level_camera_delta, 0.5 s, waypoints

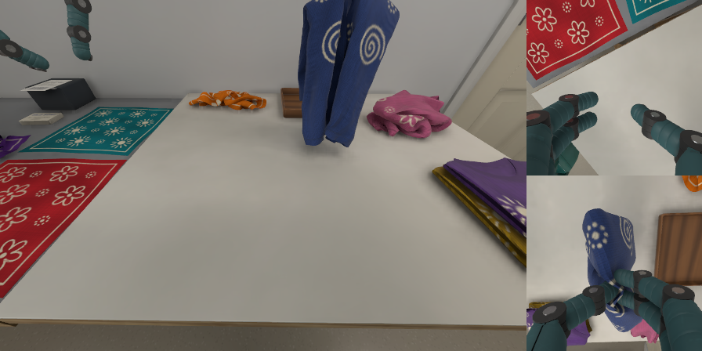R 138 -21 401, 0 100 0, 0 0 100, 0, tips 0 -4 141, 12 7 145, -12 8 145. L -257 41 277, 5 100 0, 50 -3 86, 33, tips 0 26 146, 12 -24 147, -12 -25 147. Base. Head 0 42. Camera 1049, 0 67 74, 100 0 0

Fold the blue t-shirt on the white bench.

R513519477506499500500t500518489i500484493m500482491 L500500500500500500499t500499500i500501500m500501500 B500500500 E499500
